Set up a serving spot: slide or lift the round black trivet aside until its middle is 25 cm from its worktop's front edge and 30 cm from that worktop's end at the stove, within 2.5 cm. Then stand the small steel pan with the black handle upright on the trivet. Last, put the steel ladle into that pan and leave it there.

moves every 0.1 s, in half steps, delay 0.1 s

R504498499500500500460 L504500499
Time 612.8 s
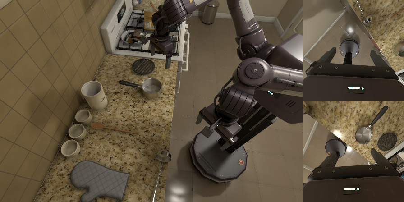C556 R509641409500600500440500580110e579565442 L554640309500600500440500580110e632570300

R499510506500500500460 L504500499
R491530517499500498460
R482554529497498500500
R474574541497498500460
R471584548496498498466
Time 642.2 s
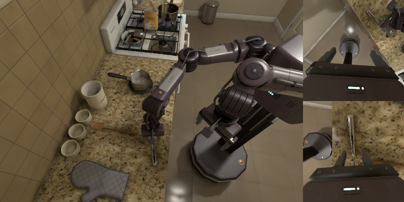C556 R502711329501599486400500491046e543627398 L554640309500600500440500580110e632570301

R503496500
hold
R506502498
R505516496
R505534493e503506472
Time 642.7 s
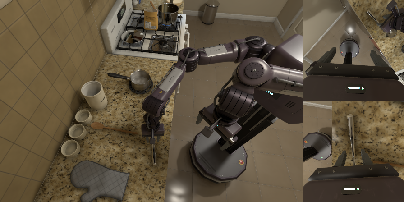C556 R502712329501599486400500491046e543628398 L554640309500600500440500580110e632570301

R504548492
R504552492500500500496
R505546493
R503532495
R505516496500500500496
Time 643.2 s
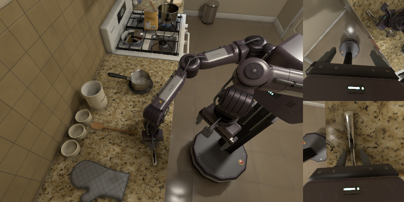C556 R502724327502599486400500491042e545632392 L554640309500600500440500580110e632570300

hold
R506498501501500502496
hold
R504498502500500500496
hold
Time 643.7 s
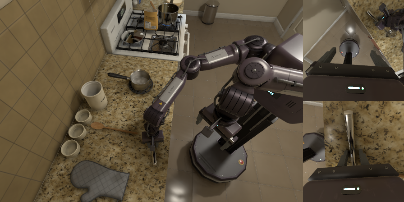C556 R502726327501599486400500491030e546633391 L554640310500600500440500580110e632570301

R506496501500500500496
R506496501
R504498502498500501496
R504498502
R506498501500500500496
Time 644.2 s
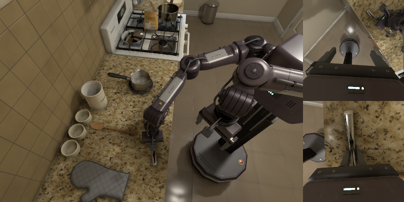C556 R502726327501599486400500491022e545633392 L554640309500600500440500580110e632570301

hold
R504498502500500500496
hold
R504498502501500502496
hold
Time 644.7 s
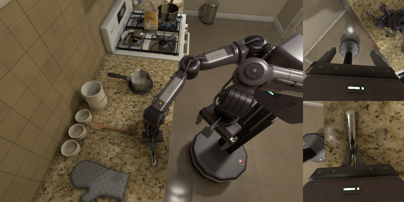C556 R502726327501599486400500491015e545633392 L554640309500600500440500580110e632570301

hold
R506494501
R504474505
R503450510
R504426518
R503412523e490450523
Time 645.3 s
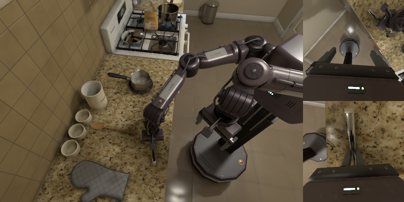C556 R501721328501599486400499491015e544631394 L554640309500600500440500580110e632570301

R502408529e493434526
R501408534e495434529
R502412542e500436533
R500414546e505432532
R500420548e509436531
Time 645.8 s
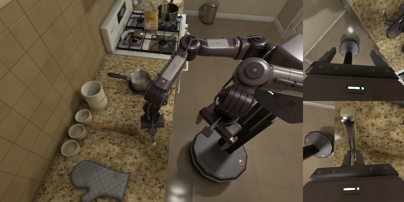C556 R501697336500599486400499491015e543614406 L554640309500600500440500580110e632570300

R500424548e511442527
R502442539e510456520
R501458527e507474509
R503478513
hold
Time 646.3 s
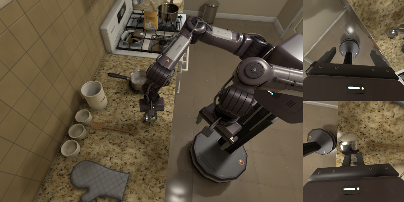C556 R500680348501599486400499491015e545600416 L554640310500600500440500580110e632570301

hold
hold
R503496500500500500500 L506498501
R504486502e500492490 L506488501e494494505
R506472501e500476490 L506474501e495478504
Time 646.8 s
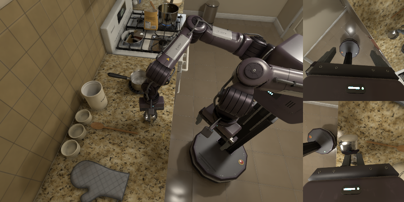C556 R500679348501599486400500491015e545600416 L554640309500600500440500580110e632570301

R504458499e499462488 L507460499e495466507
R504448499e499456488 L507450499e494462512
R504446499e499456488 L506448498e493462513
R506452501e499460488 L504456499e492464509
R504456502e499460488 L504458499e492464506
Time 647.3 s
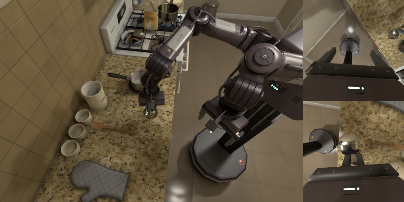C556 R500668348501599486400500491015e546590416 L554628309500600500440500580110e632560302

R503458500e499458488 L504458499e494464505
R504464499e497462490 L506466501e493466501
R506480501e497476490 L506482501e493478498
R506494501 Le493496501
hold
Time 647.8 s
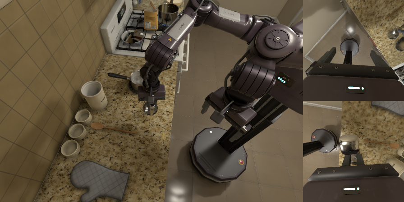C556 R500659348501599486400500491015e545580416 L554619310500600500440500580110e632549301

hold
hold
R498496524503500500500
R489498551506500501500
R480500579508500501500
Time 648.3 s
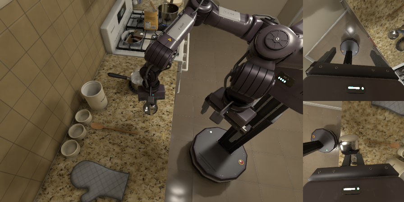C556 R499659350501599487400500491015e545580417 L554619309500600500440500580110e632549301

R475500598510500500500
R474500607511500501500
R474502607511500501500
R474502607511500501500e506498521
R473504605511500501500e504496512
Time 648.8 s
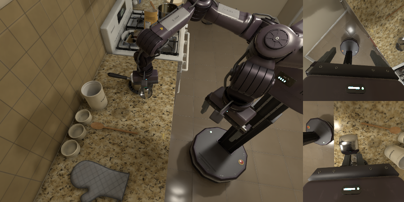C556 R491660376500600495400500491015e547581427 L554619310500600500440500580110e632549301

R473504605511500501500
R474506607511500501500
R474512604511500501500
R479522593511502501500
R488544560
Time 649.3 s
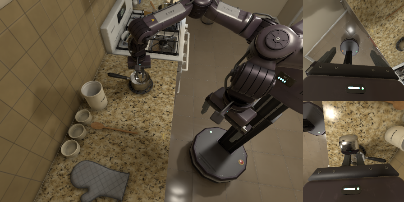C556 R483663405500600505400500491015e549581434 L554619309500600500440500580110e632549301

R497564525
R502572506503500500500
R506568501
R505552506
R504534512
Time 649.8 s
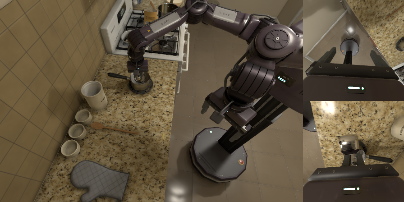C556 R480680413500600508400500491015e547589433 L554619309500600500440500580110e632549300

R505516509
R505502503
hold
hold
hold
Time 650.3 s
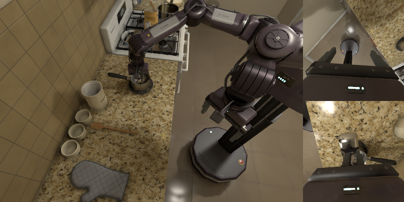C556 R480685415499600508400500491015e547591434 L554619310500600500440500580110e632549300

hold
hold
R507496499
hold
hold
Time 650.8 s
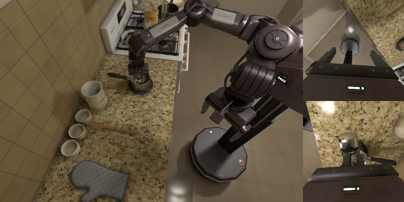C556 R480685415499600508400500491015e547591434 L554619310500600500440500580110e632549301

hold
R504498499500500500531
hold
hold
hold
hold
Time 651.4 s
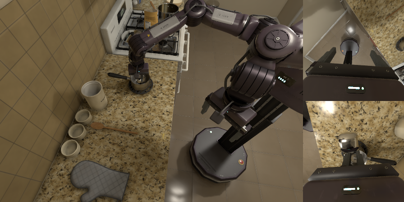C556 R480685415499600508400500491016e547591434 L554619309500600500440500580110e632549300

hold
hold
hold
R503490508
R503478523500500503500
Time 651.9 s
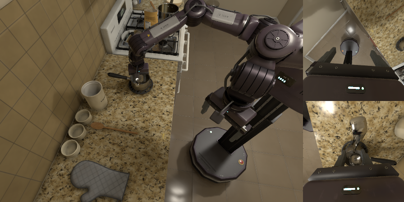C556 R480685415499600508400500491046e547591434 L554619309500600500440500580110e632549301

R501462540499500506500
R499448554502500509500
R498434555501500512500
R498422552503500513500
R498418542502500516500
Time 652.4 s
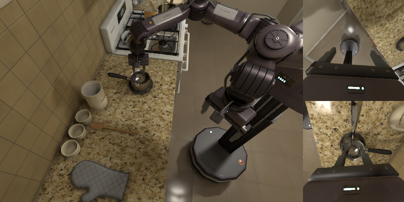C556 R479674426493599508401494491046e552588444 L554619310500600500440500580110e632549301

R499422531504500518500
R498434524504500515500
R500452516503500510500
R502472509e503490500
R502486503e498490494
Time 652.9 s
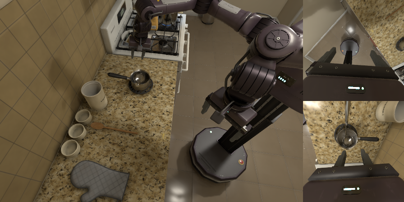C556 R477656434480597510402481491046e559588454 L554619309500600500440500580110e632549300

Re497492492
hold
hold
hold
hold
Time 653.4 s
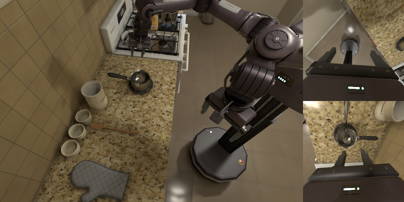C556 R477655435479597511402480491046e560586454 L554619309500600500440500580110e632549300

hold
hold
hold
hold
hold
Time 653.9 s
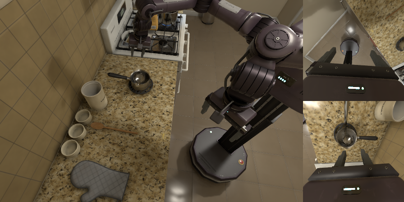C556 R477655435479597511402480491046e560586454 L554619309500600500440500580110e632549300

hold
hold
hold
hold
hold
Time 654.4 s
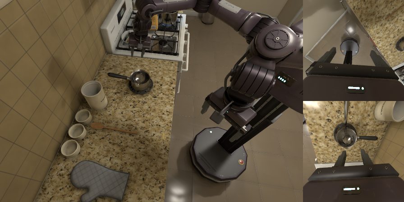C556 R477655435479597511402480491046e560586454 L554619309500600500440500580110e632549300

done
